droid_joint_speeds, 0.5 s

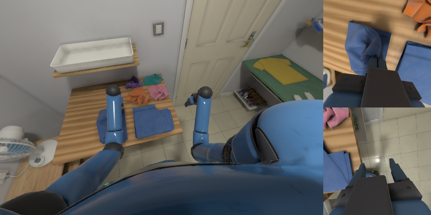R joints 22 7 117 8 -106 -19, 494 -352 892, 34 0 -94, 0 -100 0, 70. L joints -9 24 93 -16 -110 2, 592 191 894, 16 24 -96, 0 -97 -25, 8. Torso joints 646. Base. Camera 98 -18 1559, 53 -14 -84, -26 -97 0

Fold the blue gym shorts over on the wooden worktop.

[0.00, 0.00, 0.00, 0.00, 0.00, 0.00, 0.26, -0.24, 0.05, -0.33, -0.44, 0.08, 0.15, 0.94, 0.000, 0.000, 0.000, 0.000]
